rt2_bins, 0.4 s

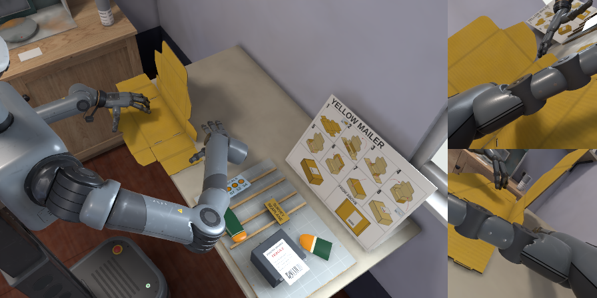R 580 -121 877, 9 18 -98, 40 89 20, 96, tips 123 0 31, 33 143 96, 6 153 101, -22 144 97. L 473 218 883, 36 -19 -92, -78 49 -40, 81, tips 124 -2 32, 29 -101 125, 6 -98 126, -18 -105 121. Base. Camera 21 -731 2019, 41 42 -81, 71 -70 0

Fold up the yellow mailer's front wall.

0 76 104 127 138 122 137 0 128 128 128 128 128 128 128 128 128 128 128 128 132 153 152 146 148 76 21 128 128 128 128 124 127 128 125 127 128 127 128 128 128 128
